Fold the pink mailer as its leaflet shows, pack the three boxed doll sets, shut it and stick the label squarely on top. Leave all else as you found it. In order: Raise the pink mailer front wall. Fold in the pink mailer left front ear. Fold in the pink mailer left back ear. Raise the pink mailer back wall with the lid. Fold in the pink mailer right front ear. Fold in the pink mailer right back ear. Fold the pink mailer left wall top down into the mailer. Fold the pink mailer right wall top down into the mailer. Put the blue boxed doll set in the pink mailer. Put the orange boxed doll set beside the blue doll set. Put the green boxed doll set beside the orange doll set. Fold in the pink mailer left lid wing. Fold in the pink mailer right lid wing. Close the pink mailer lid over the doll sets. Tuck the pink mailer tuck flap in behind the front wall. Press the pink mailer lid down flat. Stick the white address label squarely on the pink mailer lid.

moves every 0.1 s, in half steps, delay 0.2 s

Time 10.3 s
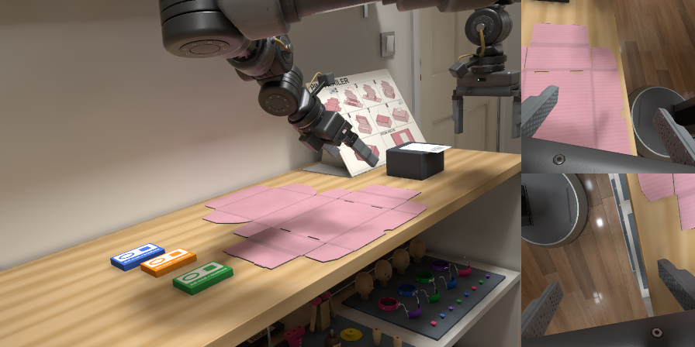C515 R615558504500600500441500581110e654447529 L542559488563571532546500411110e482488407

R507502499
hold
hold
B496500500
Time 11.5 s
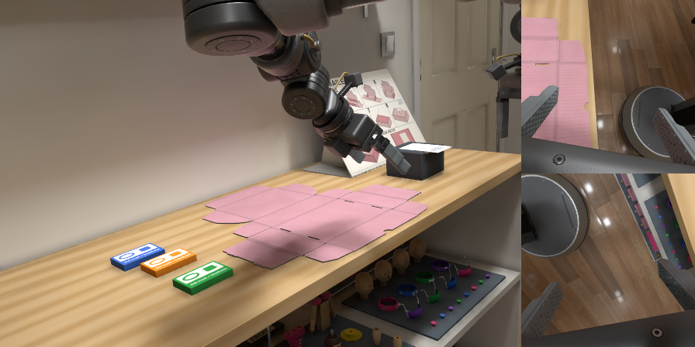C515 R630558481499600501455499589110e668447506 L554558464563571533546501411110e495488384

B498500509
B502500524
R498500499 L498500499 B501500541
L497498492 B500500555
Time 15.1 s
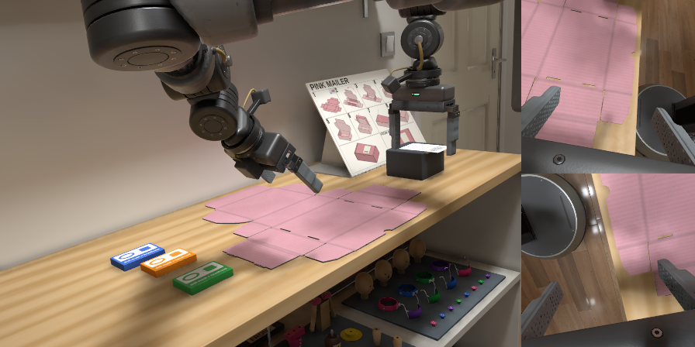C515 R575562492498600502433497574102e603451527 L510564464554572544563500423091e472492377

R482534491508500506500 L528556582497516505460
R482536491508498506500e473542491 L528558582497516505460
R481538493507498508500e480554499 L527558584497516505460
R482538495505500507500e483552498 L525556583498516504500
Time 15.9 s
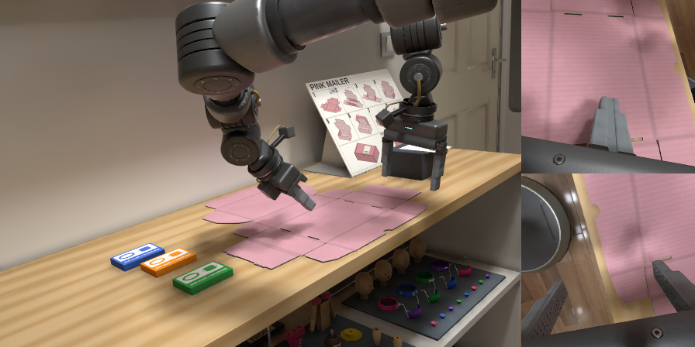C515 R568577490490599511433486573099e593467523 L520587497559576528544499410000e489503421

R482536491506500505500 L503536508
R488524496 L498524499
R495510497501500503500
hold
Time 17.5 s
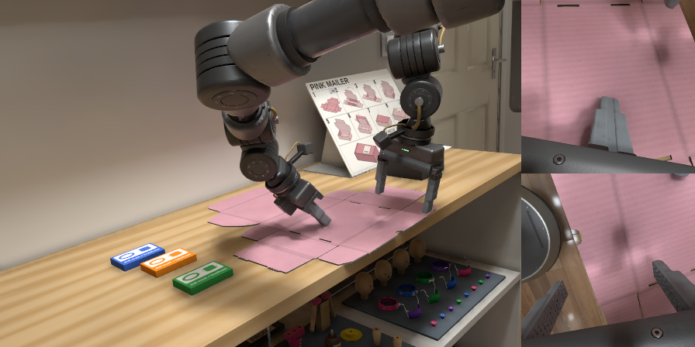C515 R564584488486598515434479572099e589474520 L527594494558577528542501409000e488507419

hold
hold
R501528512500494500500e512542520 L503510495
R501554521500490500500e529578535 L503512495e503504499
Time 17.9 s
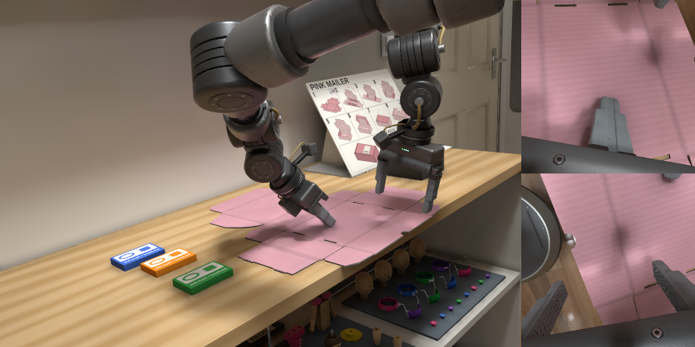C515 R564584488486598515434479572099e589474520 L529594492558577528542501409000e488507418

R500566522500492500500e534594535 L503514495
R495554518e521566520
R489532512e510534507
R485512512
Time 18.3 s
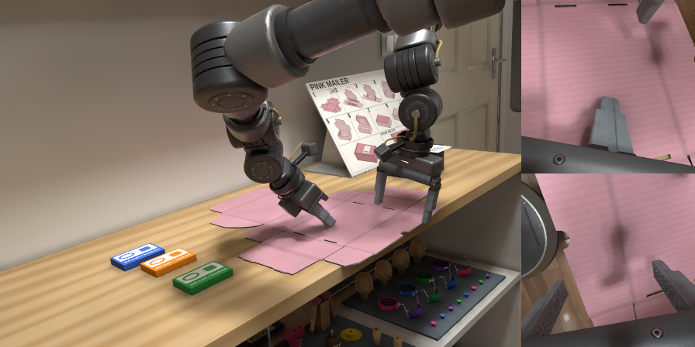C515 R564593491485598515430479569099e594488525 L529594492558576528542501409000e488507418

R487490511
R491474509
R493464510
R490464511
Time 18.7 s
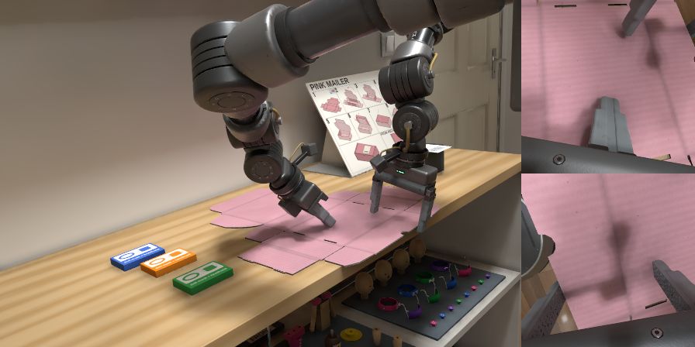C515 R563595493485598514430479569100e594488526 L528594492558576528542501409000e488507418

R486464513
R482464513
R480464517
R477468518500500500460
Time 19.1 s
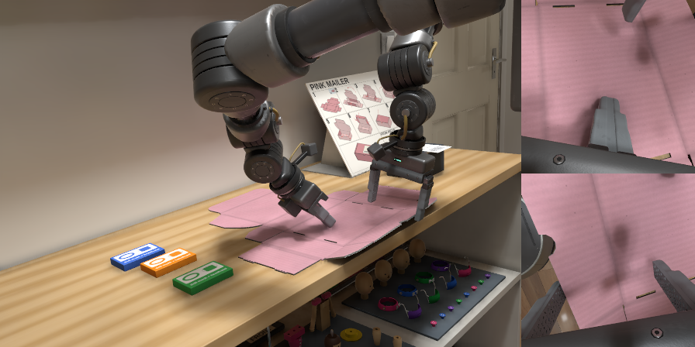C515 R562589495485598514430479568100e595482527 L528594493558576528542502409000e488507418

R481478515497500496460
R486488511492502494460
R491496509489502490460
R491496509488502489463
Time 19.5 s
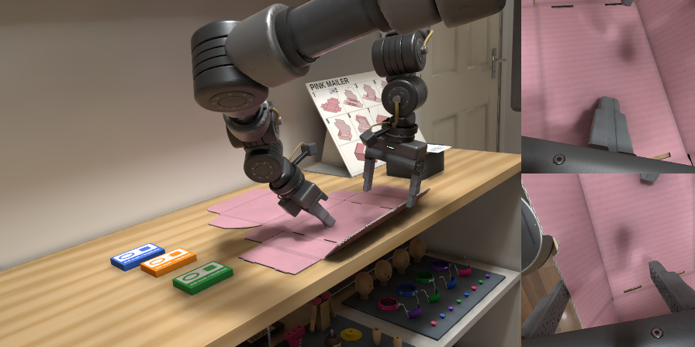C515 R559583497487598513429482568077e596478528 L528594493558576529542502409000e488507418

R486498515488500489500
R477500522488500489500
R466508534489500490500
R466512536493502492500
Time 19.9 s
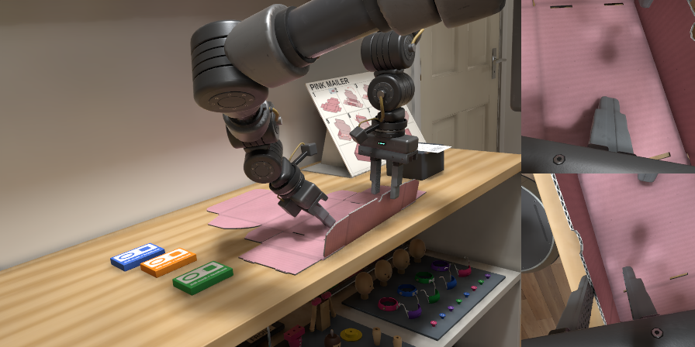C515 R557583498495600505428493569033e597478529 L528594493558576528542502409000e488507418

R492512512496502495500
R524510479
R541518460502500501500
R537526463504500502500
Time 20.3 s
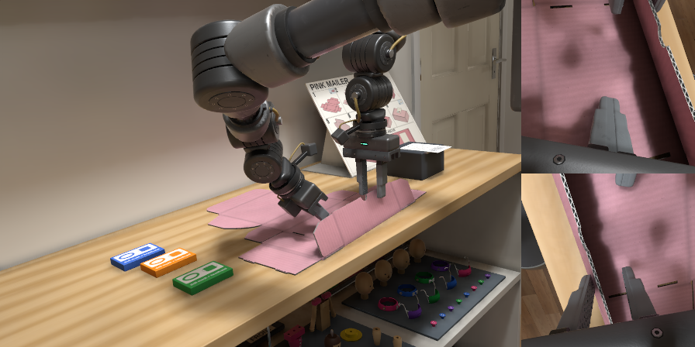C515 R554584502500600500429500570033e597480529 L528594493558576528542502409000e488507418

R523522478504500502500
hold
hold
R499500502500500500467
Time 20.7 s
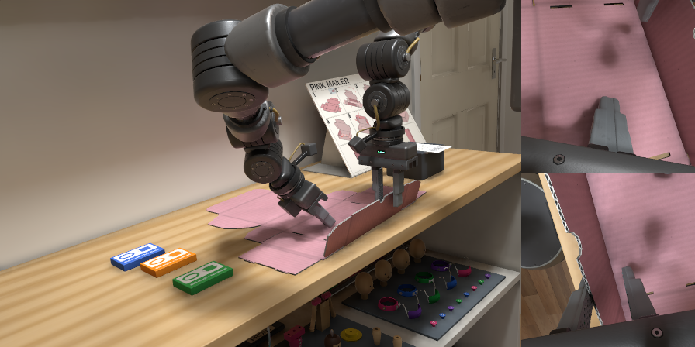C515 R560588496499600501429498570033e597483529 L528594493558576528542502409000e488507418

hold
hold
hold
hold
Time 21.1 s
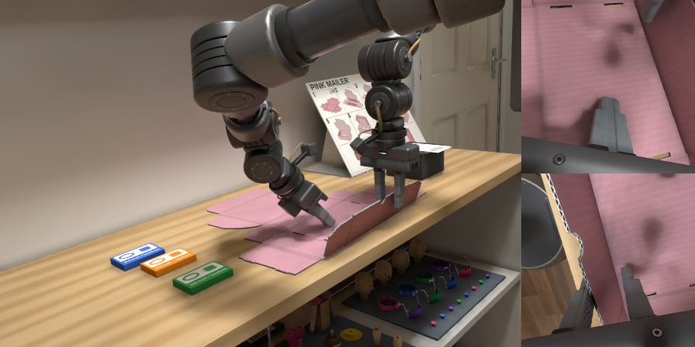C515 R560588496499600501429498570016e597483529 L528594493558576528542502409000e488507418

hold
hold
hold
R503508499 L492478476497498501500
R503512499 L481444454497494501500
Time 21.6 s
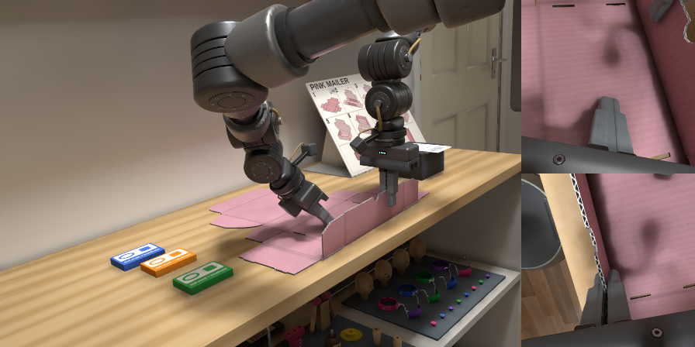C515 R560588496498600502428497570002e597483529 L529594492559576528542501409000e488507418

L470426433501482498500
R503514499 L468438418503472495500
L471454408504464493500
L473462408503464495500
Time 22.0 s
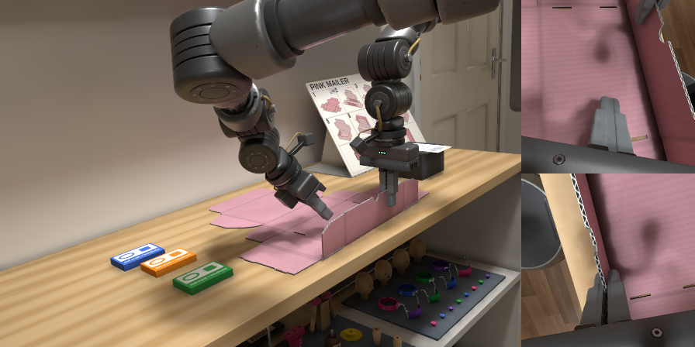C515 R560588496498600502428497570002e597483529 L525584483556576532549501413000e479501401

L485472402502470496500
L498482400502480496500
L510502406
L513522426
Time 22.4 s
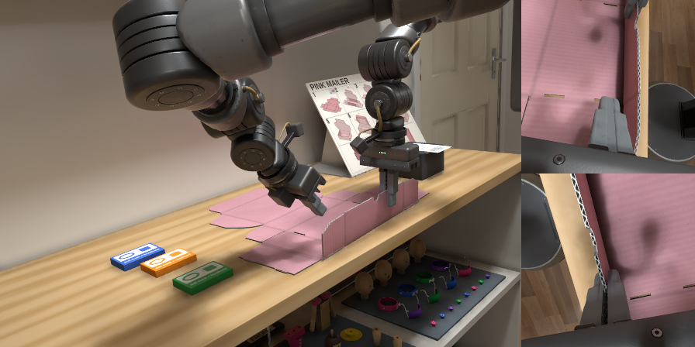C515 R560588496498600502428497570002e597483529 L521577464550574545567501425000e473500374

L510552472497500501500
L499568515
L483554554497498501500
L473526574e505510570
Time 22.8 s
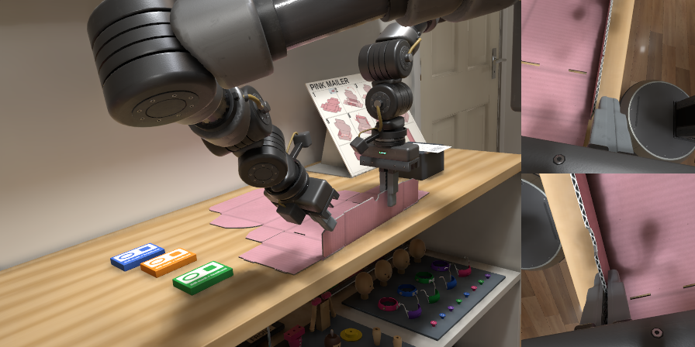C515 R560588496497600502428497570002e597483529 L523583453549574547569501427000e474504368

L484506588500496500500
L505502590
L533502580500496500500
L553500563
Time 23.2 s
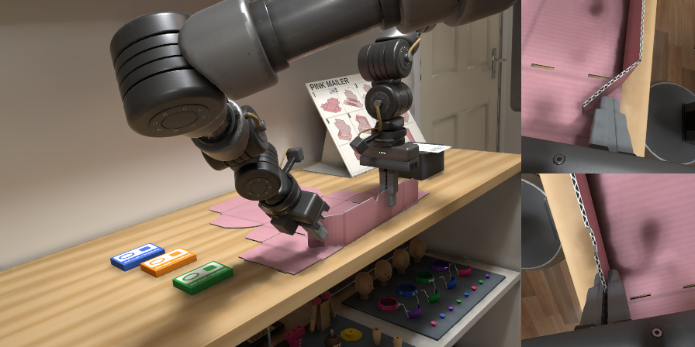C515 R560588496498600502428497570002e597483529 L520588466548574547570500428000e476507382

L568500535
L566498516
L546500503
hold
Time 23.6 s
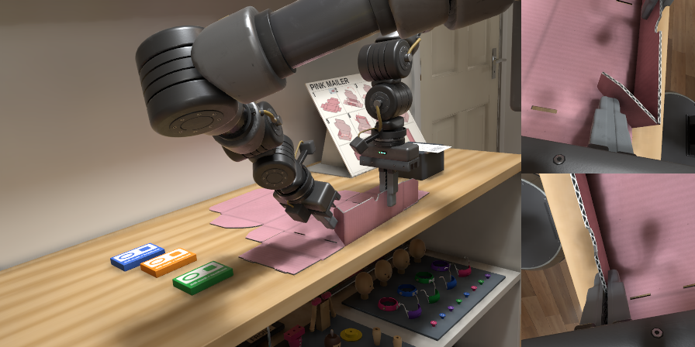C515 R560588496498600502428497570002e597483529 L530588477547574547570500429000e478510391

L502502501
hold
hold
hold
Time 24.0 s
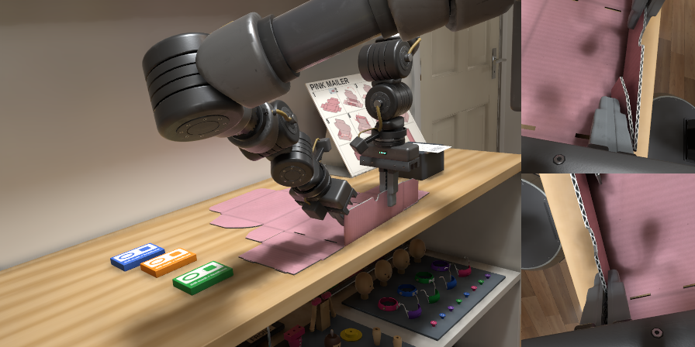C515 R560588496498600502428497570002e597483529 L534588477547574548571500429000e479511392

hold
L499502502
hold
hold
L499502502
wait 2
L487460500
R503512499 L471422499500498500500
R503504499502502501500 L448406500
R501492498506502505500 L436426498501498498500
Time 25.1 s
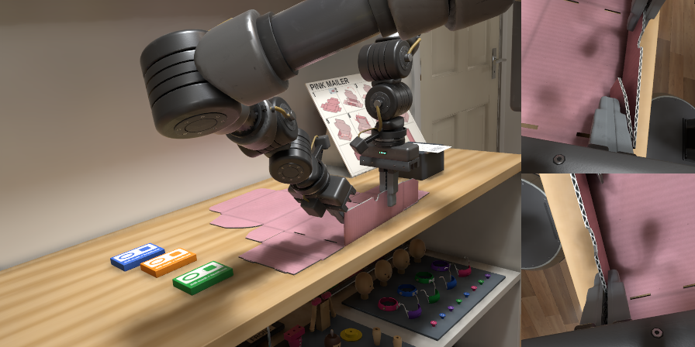C515 R560588496498600502428497570002e597483529 L532581477547574548571501430000e477506390

R494470495513506514500 L412448500505498496500
R488448492519510519500 L396464501505498494500e488468462
R492434489519508516500e483442480 L389480501505498494500e492476476
R497432494512504511500 L391494507505498494500e497486494
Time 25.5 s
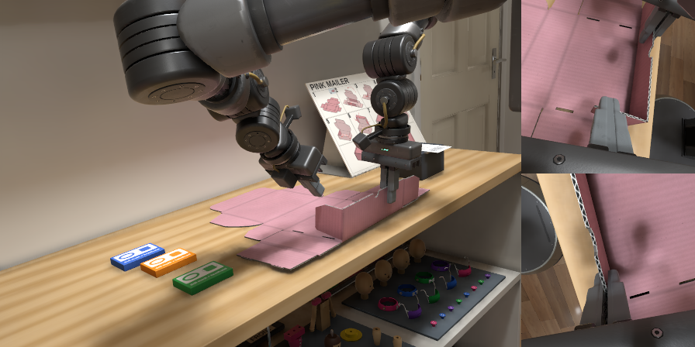C515 R559583495490599510432486572002e596479528 L516570477548572550572500431000e474498383

R501444498506500505500 L393512515505498494500
R502462501 L395526525505498494500
R502480501 L400538532506500497500
L406544535506500497500
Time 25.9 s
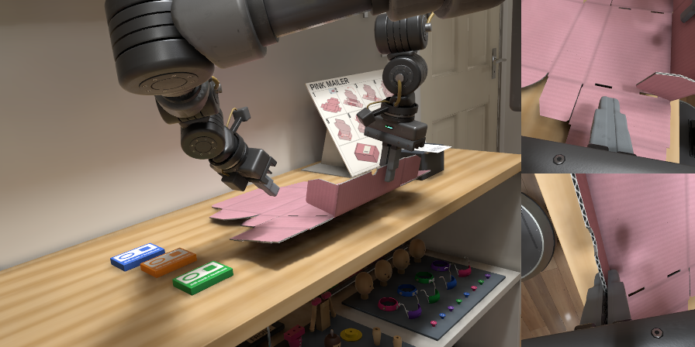C515 R558572494485597516434477572002e595469525 L495571479551568553573500431000e474497384

L422556529
L442568524504498497500
L471582517
L493586510
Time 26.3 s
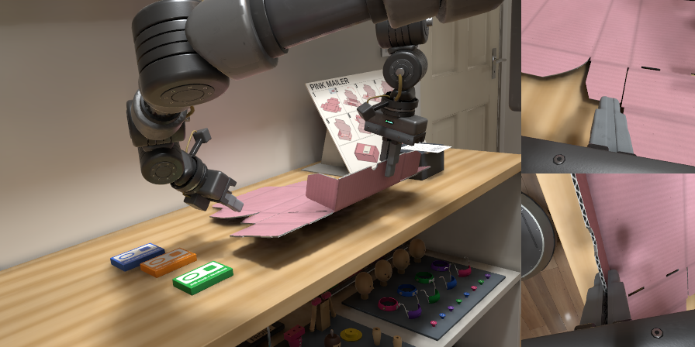C515 R558571494485597516434478572002e595468525 L480581485553565555573500431000e478503397

R500500500 L513564514
L524530519
L532506525
R500504500 L532500521
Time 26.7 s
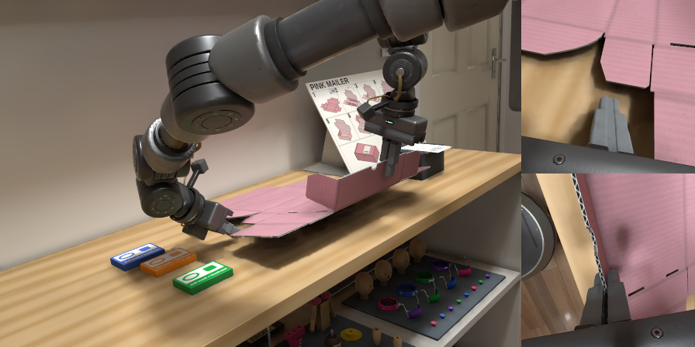C515 R558571494485598516434478572002e595468525 L480593488553564556573500431000e483512405

R499528502496500495500 L521500515
R499556502489500490500 L508500506
R496572503484500487500
R495572504485500486500
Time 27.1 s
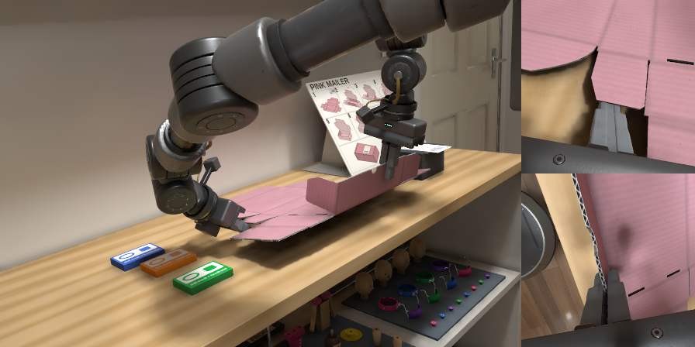C515 R558576494488598513433482572002e595473526 L484593490552564556573501432000e483512405

R498560504488500489500
R501548503491500491500
R500526500
hold
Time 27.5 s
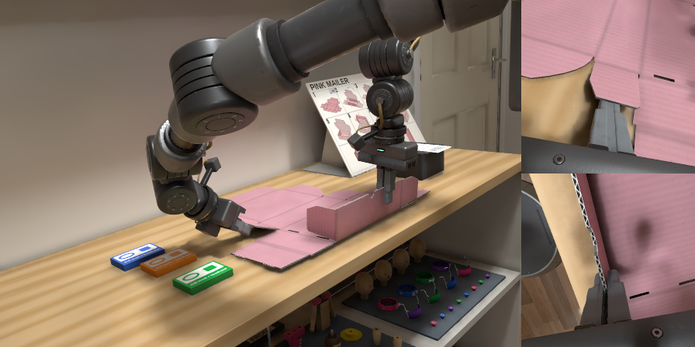C515 R558588495495600505432493573002e596483527 L484593491552564556573500432000e483512405

hold
hold
hold
L517480511
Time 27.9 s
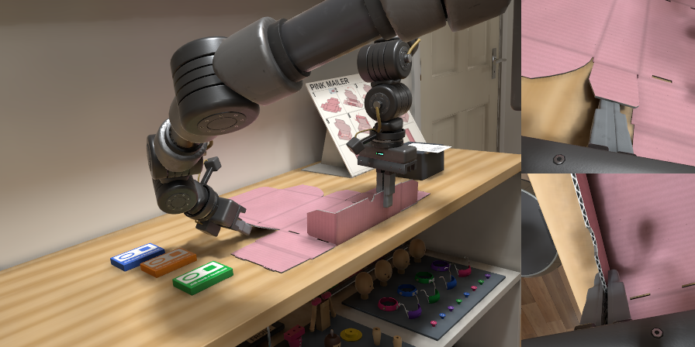C515 R557588495495600504432494573002e596483527 L485593490552564556573501432000e484512405

L533460524
L542448535
L544456541
L549474545
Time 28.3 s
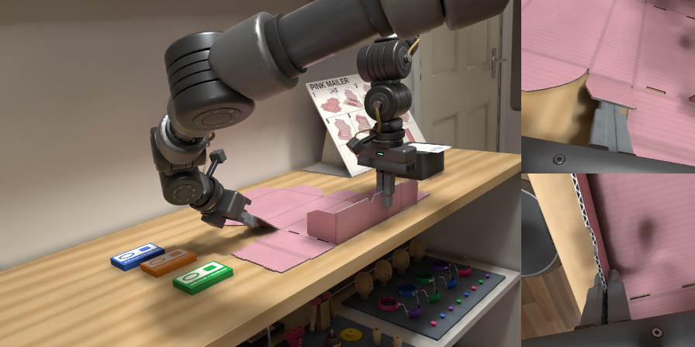C515 R557588495495600504432494573002e596483527 L489587494552564556573501432000e482509404

L553490550
L549510548
L545524543
L534538534
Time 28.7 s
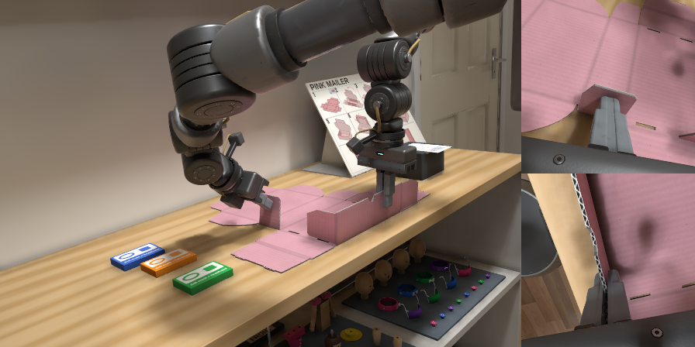C515 R557588495495600504432494573002e596483527 L499584503552564556573500432000e484508409

L526540524500500500540
L513528514500500500540
L503510504500500500540
L496500498500500500540
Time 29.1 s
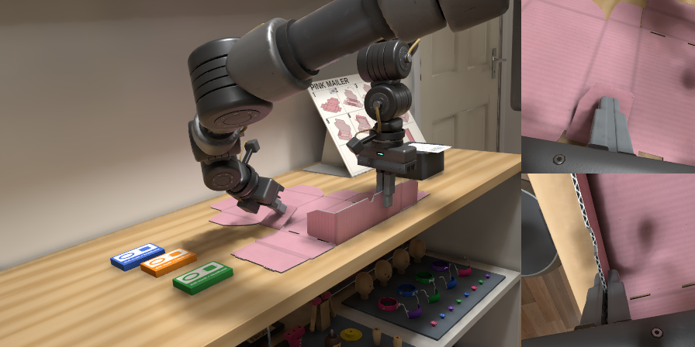C515 R557588495495600504432494573002e596483527 L505590508552564556573501432012e489513415

L495496497500500500540
L496496498500500500540
L496496498500500500533
L495498497501500498500
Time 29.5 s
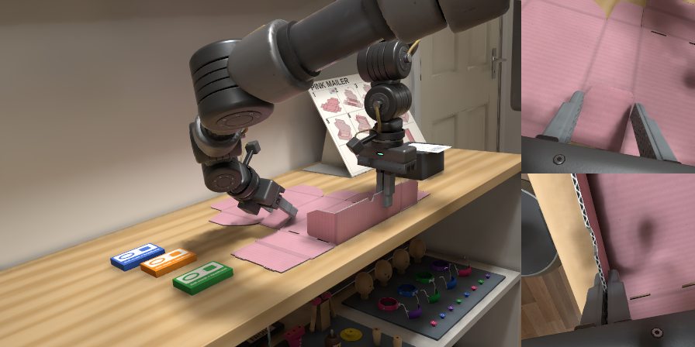C515 R557588495495600504432494573002e596483527 L504589507552564556573501432069e488513414

L491502495502500496500
L487512491506500492500
L484522487510500489500
L486526488509500491500
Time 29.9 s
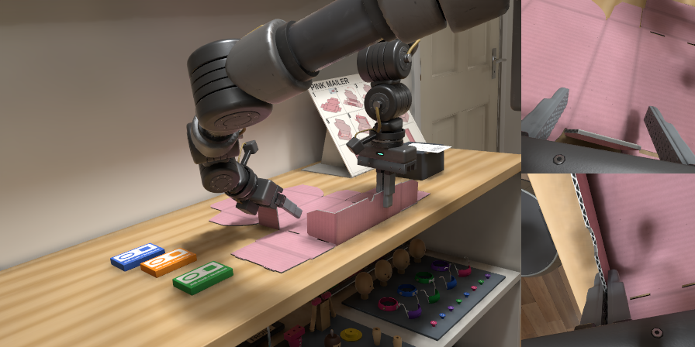C515 R557588495495600504432494573002e596483527 L503590506553562557573500432088e488514413

R500510500499500497540 L492524494
R500510500499500497540 L497516501
R500510500499500497540
R500508500501500498540
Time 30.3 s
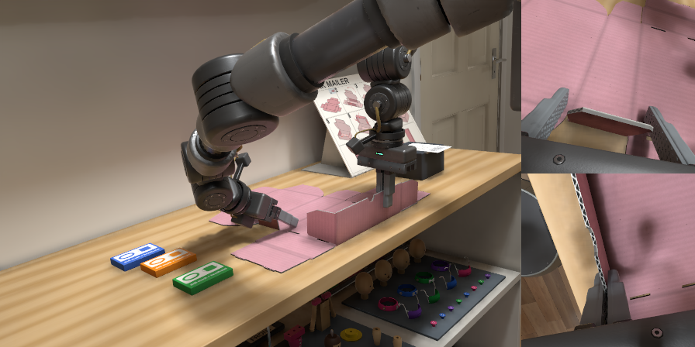C515 R558588495496600504432494573007e596483527 L501593505556557560573500431088e489518413

R499500502500500500540
R500500500500500500533
hold
R500500500
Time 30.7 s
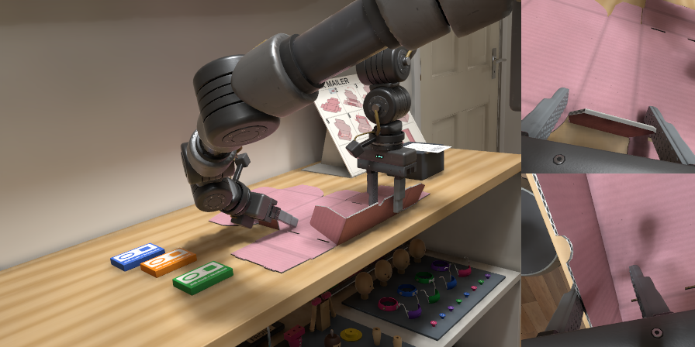C515 R558589495496600504432495573063e595484527 L501593505556557560573500432088e490518413

R496500500498500499500
R473502500492500494500
R451506499486500488500
R442514499485500486500
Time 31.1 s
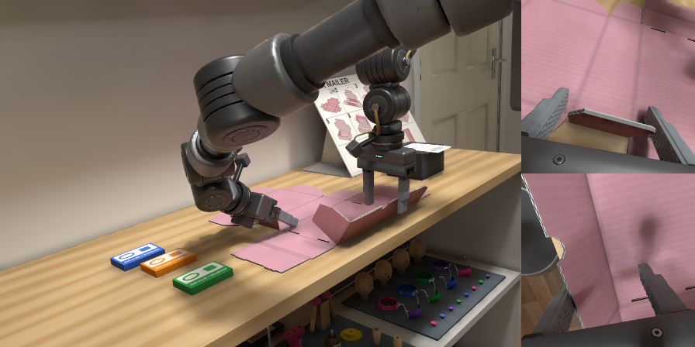C515 R556589495498600502432497573068e595484526 L501593505556557560573500432088e490518413

R451522499488500489500
R470532501494500495500
R486538502 L499504497503500499500
R496530503500500500500 L501490494509504491500
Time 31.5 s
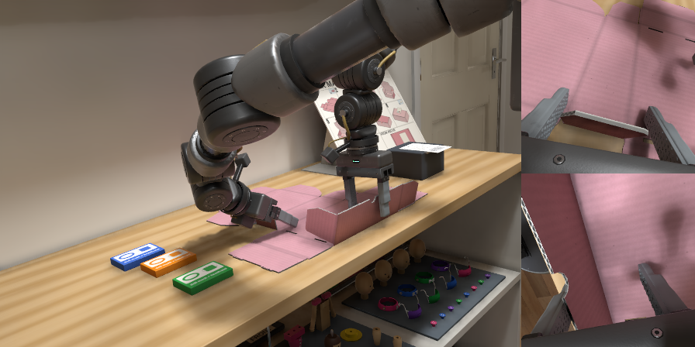C515 R547593495506600494432508573069e589488520 L501593505556557560573500432088e490518413

L499476488518510482500
L501470485522510480500
L504476484518506482500
L514474487513496484500
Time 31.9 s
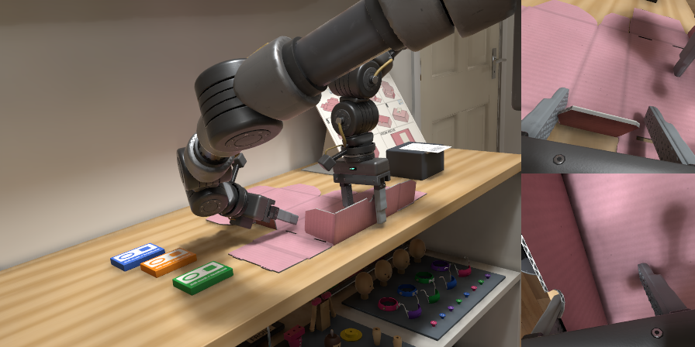C515 R547595495505600495432507573068e589490519 L501589503564546562570500428088e490520411

L523466487510488480500
L530460486511480479500
L532458483512480477500
L532462476512484477500
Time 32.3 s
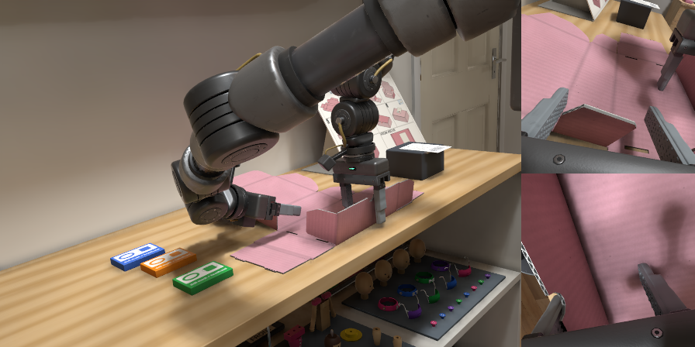C515 R547595495504600495432507573068e589490519 L505583501564533570574498433089e487524400

L533468470511490479500
L534476464510496480500
L536486460508502480500
L535498458506510480500
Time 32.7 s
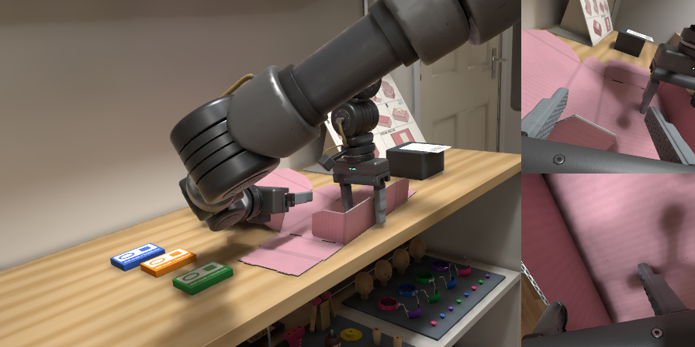C515 R547595495504600495432507573068e589490519 L510576495561518577579494439089e486529386

L535508458501514485500
L529522461498518490500
L524532467498518495477
L516540477502514501500
